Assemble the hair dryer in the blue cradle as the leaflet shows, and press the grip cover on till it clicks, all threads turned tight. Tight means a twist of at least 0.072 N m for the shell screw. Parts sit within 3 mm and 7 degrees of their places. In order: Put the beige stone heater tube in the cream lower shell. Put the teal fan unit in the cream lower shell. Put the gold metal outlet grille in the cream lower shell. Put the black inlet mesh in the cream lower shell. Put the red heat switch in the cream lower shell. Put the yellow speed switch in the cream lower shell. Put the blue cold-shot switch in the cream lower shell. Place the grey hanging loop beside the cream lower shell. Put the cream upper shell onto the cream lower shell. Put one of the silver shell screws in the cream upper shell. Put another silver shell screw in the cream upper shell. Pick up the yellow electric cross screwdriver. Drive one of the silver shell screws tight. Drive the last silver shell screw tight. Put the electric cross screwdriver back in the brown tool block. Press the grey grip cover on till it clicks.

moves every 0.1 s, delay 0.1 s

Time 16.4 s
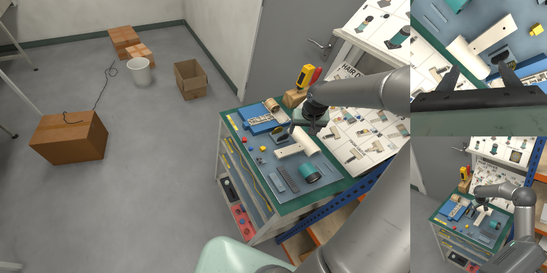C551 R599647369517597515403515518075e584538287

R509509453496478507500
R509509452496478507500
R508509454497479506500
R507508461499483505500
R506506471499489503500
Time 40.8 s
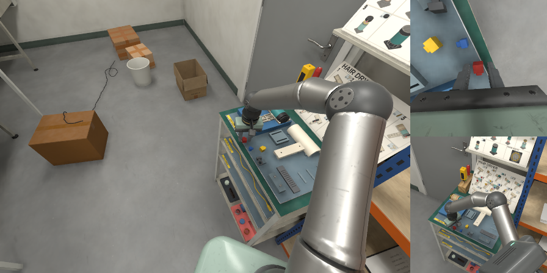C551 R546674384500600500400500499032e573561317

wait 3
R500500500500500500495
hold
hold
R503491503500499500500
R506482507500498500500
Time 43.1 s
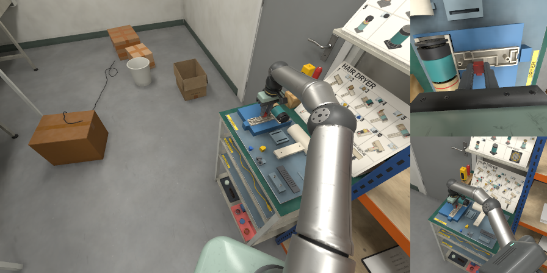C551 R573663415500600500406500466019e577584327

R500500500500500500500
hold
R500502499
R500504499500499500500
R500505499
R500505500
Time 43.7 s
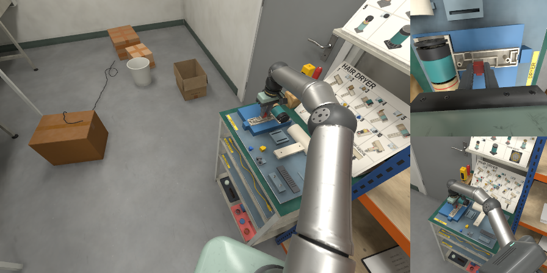C551 R573664415500600500406500465019e577585327

R500505500
R500505500
R500505500
R500505500
R500503500
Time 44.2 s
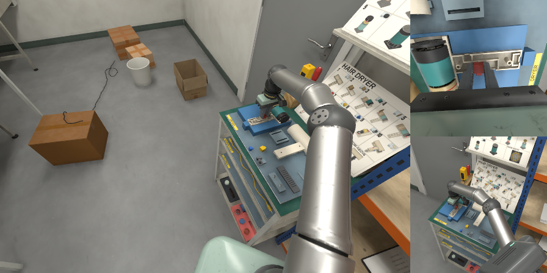C551 R573667415500600500407500464019e577586327

hold
hold
R500501500500500500510
R500501500500500500506
hold
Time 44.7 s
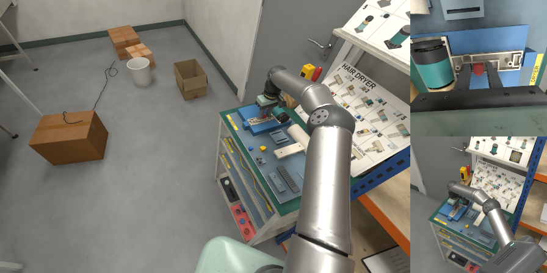C551 R573668415500600500407500464029e577586327

hold
R500495499
R500488497
R498484489500500500514
R495486475500498500500
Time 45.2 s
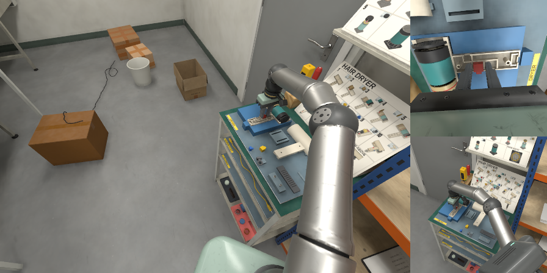C551 R573664413500600500407500464025e578584327

R494490463500497500500e520461474
R493494456500497500500
R492498454500496501500
R491501454500496501500
R492503455499496500500
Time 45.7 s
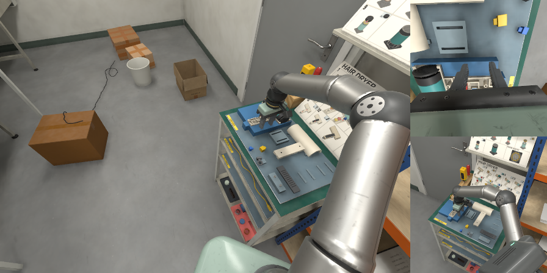C551 R569661392500600501409500459039e586564313

R493503457499496500500
R494503464
R496503474500499501500
R497502485
R499500494499499500500
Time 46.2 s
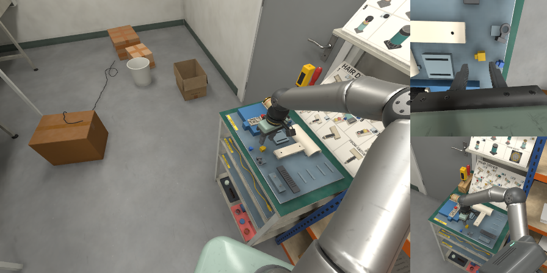C551 R566663372500600501411500455039e587552302

R500500499
hold
hold
R500508500e504506503
R500516500
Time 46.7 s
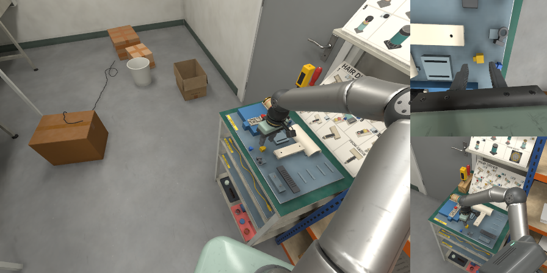C551 R566663372500600500411500454039e587551302

R500521500
R500521500
R500517500
R500512500
R500506500
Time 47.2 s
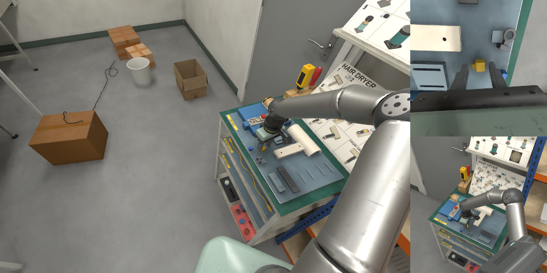C551 R566673372500600500411500454039e588556306

hold
hold
R500500500500500500481
hold
hold
hold
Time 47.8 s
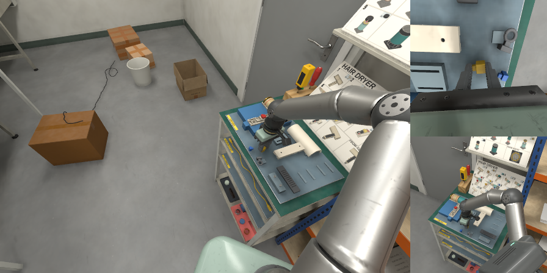C551 R566674372500600500411500454025e588557307

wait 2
R500491506500495500500
R500482514500489500500
R500480523500479500500
R500483530500470500500
R501486534500466500500
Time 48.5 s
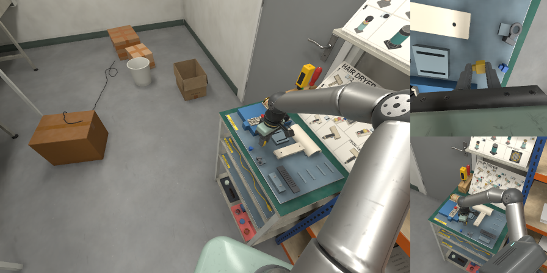C551 R566668378500600500421500439025e589558307

R501488534500465500500e504524514
R500490534500464500500e502526516
R500492534501464500500e497525517
R500494534501464500500e493526518
R500495533501464499500e489527520
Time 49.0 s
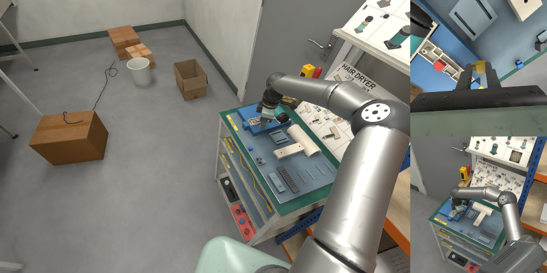C551 R566662396499600500477499403025e590572315

R500498532500467499500
R500502529500471500500
R500507521501480500500
R501510511501491500500
R501507505501497500500
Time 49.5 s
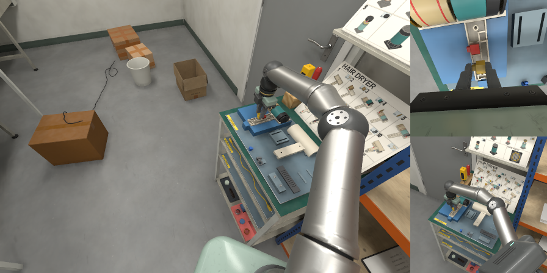C551 R566662412500600499532500405025e582586325

R500503502500499500500
R499500500
hold
hold
hold
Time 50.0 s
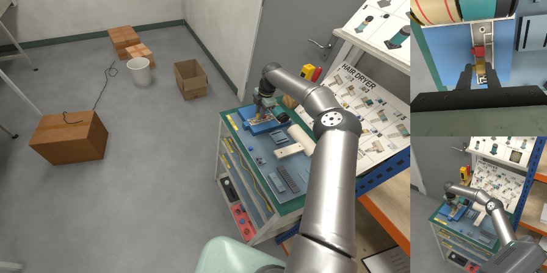C551 R566664413500600500535500406025e581588326

R500501500
R501503500
R501505500
R500505500
R500505500
R500505500
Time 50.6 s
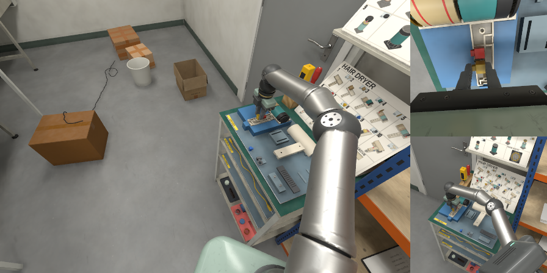C551 R566666413500600500535500406025e582589326

R500505500
R500505500
R500504500
hold
hold
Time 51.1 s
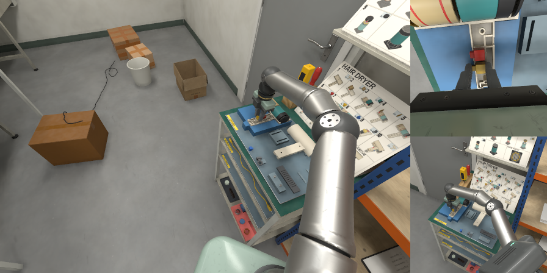C551 R566668413500600500535500406025e582590327

R500501500500500500510
R500501500500500500506
hold
hold
R499495499
R499487497
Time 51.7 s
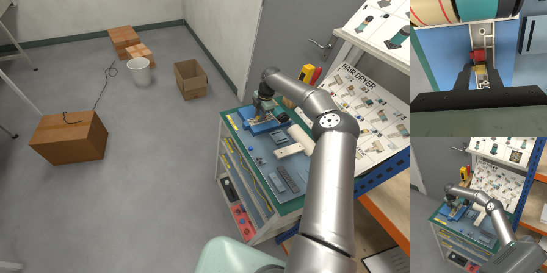C551 R566668413500600500535500406031e582590327

R497483489500501500496
R492486476500503500500
R489490465500506500500e521469477
R487494458500507500500e520469476
R486498455500507500500
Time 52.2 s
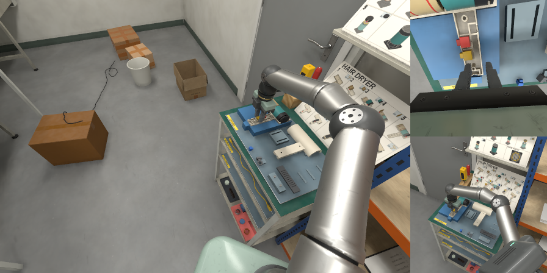C551 R563661404500600500530500405027e588578320

R485501455500507500500
R486503456499507501500
R487504458499507501500
R489503465499506500500e504483485
R492502474499504500500
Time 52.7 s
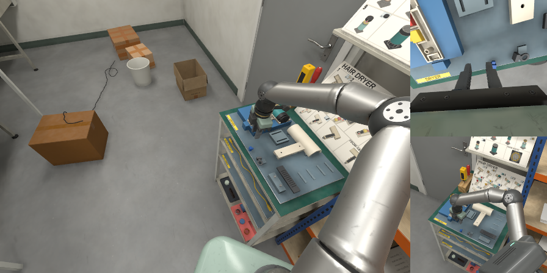C551 R555662379500600501517501402027e593562308

R496502485
R498501494
hold
hold
hold
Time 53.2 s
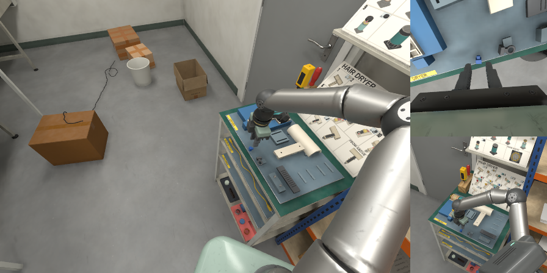C551 R553663372500600500514500401027e593559305

R500508500500501500500
R500516500
R500521500500501500500
R501521500500502500500
R500517500
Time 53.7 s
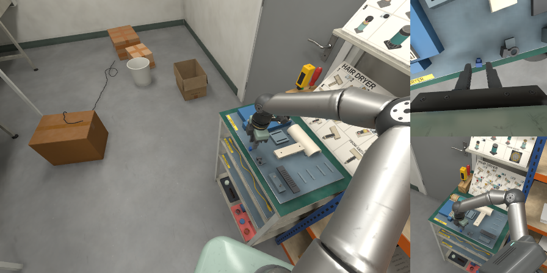C551 R553669372500600500512500401027e593562307

R500512500
R500506500
hold
hold
R500500500500500500482
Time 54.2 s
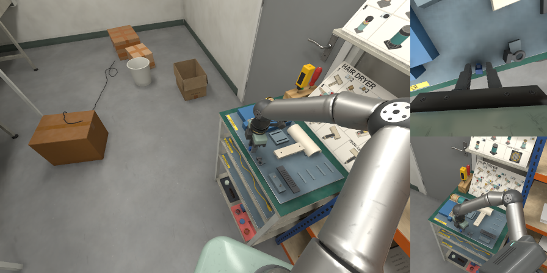C551 R553674372500600500511500401027e593565309

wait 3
R500500500500500500496
hold
hold
R504492505500504500500
R508484511500509500500
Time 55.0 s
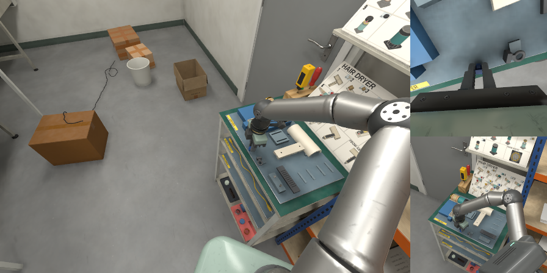C551 R553674372500600500510500401013e593565309

R514482520500518500500
R519484528500527500500e497502503
R521487531500531500500e497506506
R521489531501531500500e495508509
R520491531501532500500
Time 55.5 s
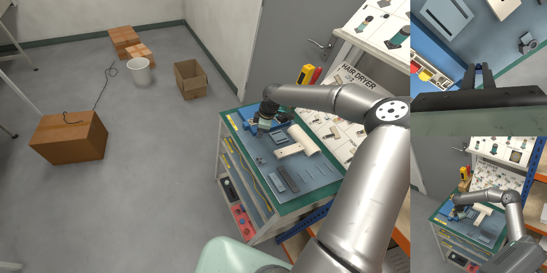C551 R562665385499600500466500406013e592565310

R521493530500532500500
R521494530500532500500
R521496530500532500500
R521497530500530499500
R519500528500527499500
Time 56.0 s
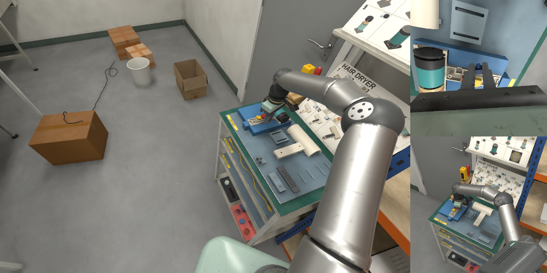C551 R574662402499600500418499443013e587571317

R514504521500519500500
R509507513501511500500
R505505506
hold
hold
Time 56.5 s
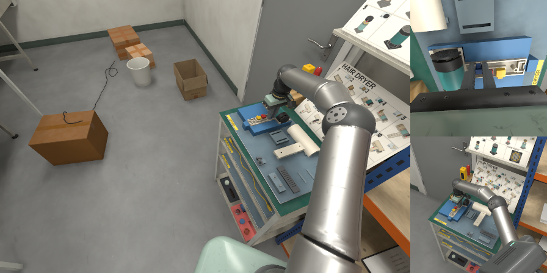C551 R580664410500600500406500465013e583581323

R500500500
R500502501
R500504501
R499505500
R499505500500501500500
R500505500
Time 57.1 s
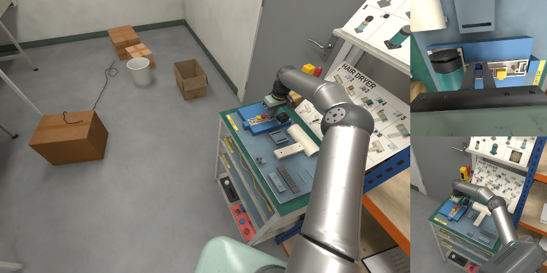C551 R579665411500600500406500465013e583581324

R500506500
R500507500
R500505500
R500502500
R500501500
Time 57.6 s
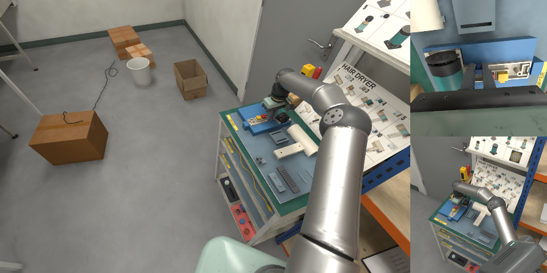C551 R579668411500600501406500466013e583583324

hold
hold
R500501500500500500510
R500501500500500500506
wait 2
R500497498
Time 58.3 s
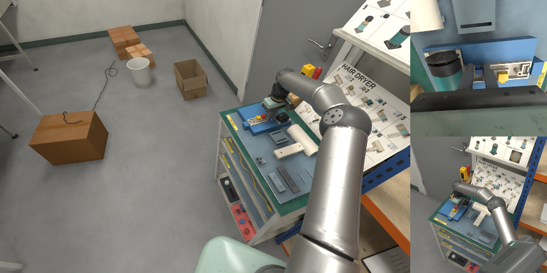C551 R579668411500600501406500466019e583583324

R499489496
R495484488500501500500e506482491
R489486475500503500500e510470482
R486491464500506500514e509462477
R483494457500507500500e505460475
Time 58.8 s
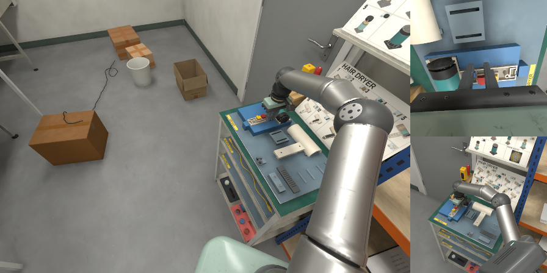C551 R576662403500600501405500469019e585574319

R482497455500507500500e502463475
R482499455500507500500e499466476
R482500455500507500500e496469477
R482501455500507500500e493471478
R482502456500507500500e491474480
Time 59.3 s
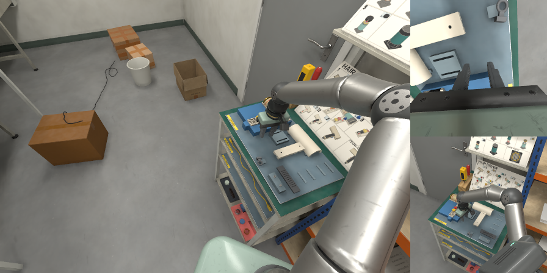C551 R566661378501600502402501482033e585554305

R482502458499507500500
R485502464499506500500
R489502474500504500500
R494502485
R498501494
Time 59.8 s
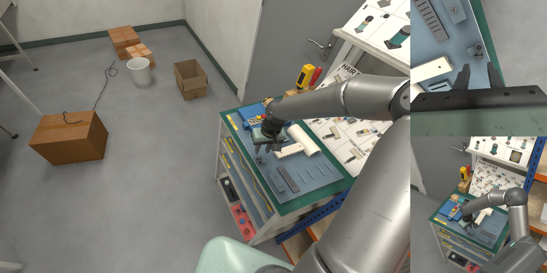C551 R559662359501600502400501493033e580542296

hold
hold
R500508500500501501500
R500516500501501501500
R500520501501501501500
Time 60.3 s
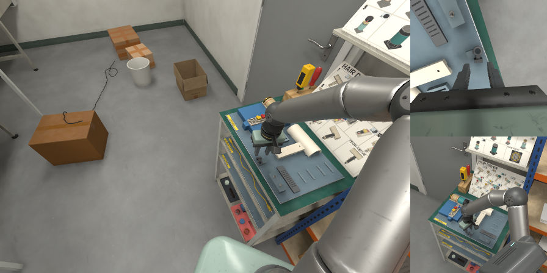C551 R559665358500600502400501494033e580542296

R500520501501501501500
R501517501
R500512500501500500500
R500506500
hold
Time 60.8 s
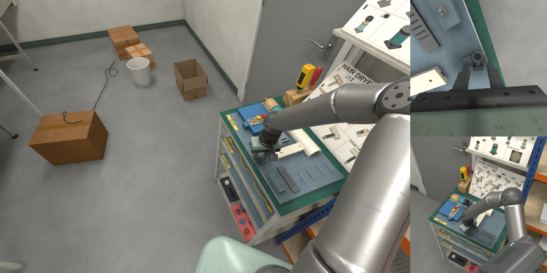C551 R558674358500600504400500494033e580546301

hold
R500500500500500500481
hold
hold
hold
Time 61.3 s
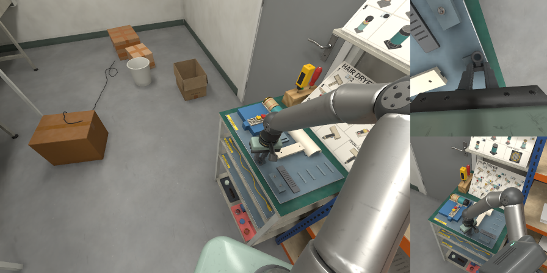C551 R559674358500600504400500494019e580546301

hold
R500500500500500500494
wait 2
R500492507500504500500
R499484515500509500500
R498482525499517500500e497502504
R498484535499525501500
R498488539499530501500
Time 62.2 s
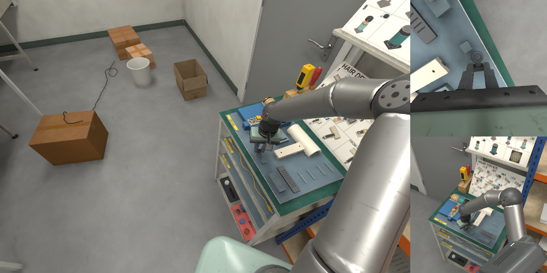C551 R558668367500600503401500514019e579546302

R497490538499531501500
R497492538500530500500
R498493538500530500500
R498494537500530500500
R498496538500530500500
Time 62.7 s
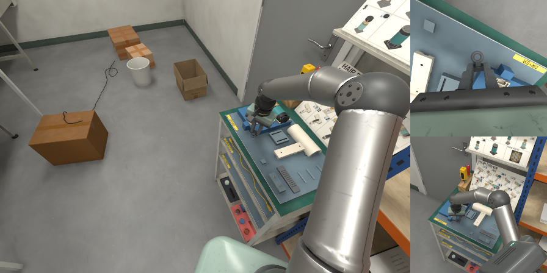C551 R557662388500600501426499567019e572553312

R497498537500529500500
R498500535500526500500
R499504526500518500500
R499507516500510500500
R500505507500504500500
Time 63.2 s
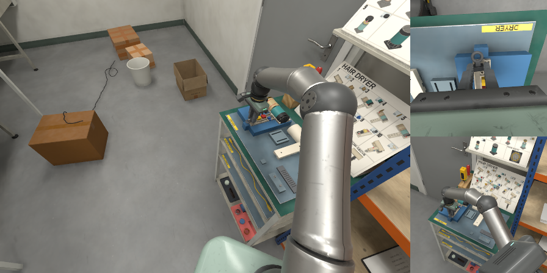C551 R556663405500600500463500593019e564566323

R500501502
hold
hold
R500501500
R500502500
R500504500500501500500
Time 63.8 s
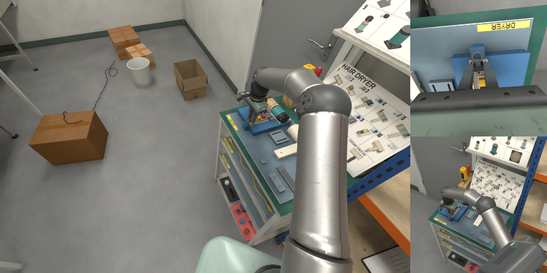C551 R556664407500600500464500593019e563568324

R500505500
R500505500e504503500
R500505500
R501505500
R500505500
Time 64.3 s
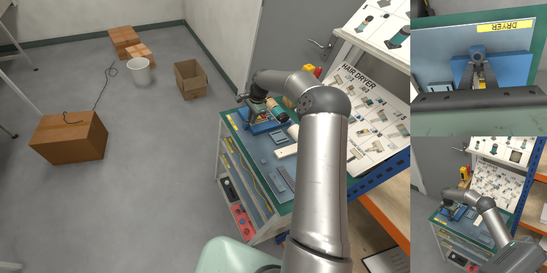C551 R555666407500600500465500594019e564570325

R500504500
hold
hold
R500501500500500500510
R500501500500500500506
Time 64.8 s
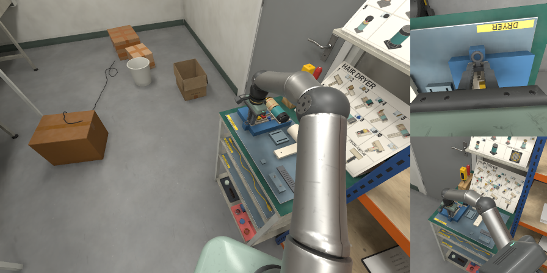C551 R555667407500600500465500594019e564571325

hold
hold
R501499500
R503492498
R507485495
R518484488
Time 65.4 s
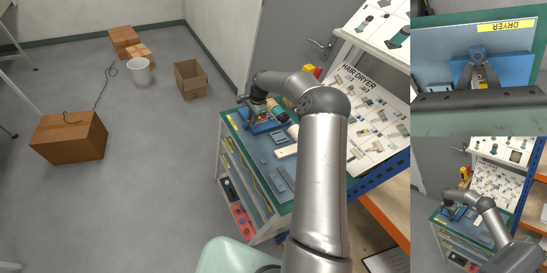C551 R556666406500600500465500594025e564570324

R530487480500500500531
R538491474
R541494472
R543497472
R543499472e524486479
